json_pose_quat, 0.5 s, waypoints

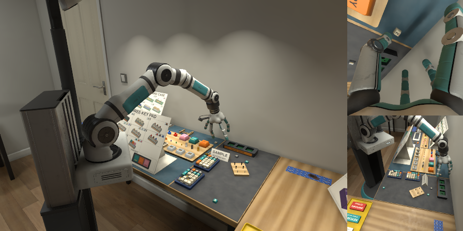R 752 293 86, 31 9 -95, 91 25 32, 92, tips 0 -56 155, 99 -32 140, 31 43 155, -31 43 155, -97 -31 141. Base. Camera 135 -813 644, 26 90 -34, 96 -28 -2
{"arm": {"position": [0.752, 0.293, 0.086], "rotation": [0.098, 0.598, 0.784, 0.131], "gripper": 0.092, "thumb": [0.000, -0.056, 0.155], "index": [0.099, -0.032, 0.140], "middle": [0.031, 0.043, 0.155], "ring": [-0.031, 0.043, 0.155], "little": [-0.097, -0.031, 0.141]}, "base": [0.000, 0.000, 0.000]}

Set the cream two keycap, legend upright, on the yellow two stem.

{"arm": {"gripper": 0.158, "thumb": [0.000, -0.090, 0.146], "index": [0.086, -0.028, 0.147], "middle": [0.058, 0.081, 0.142], "ring": [-0.052, 0.072, 0.147], "little": [-0.086, -0.028, 0.147]}}
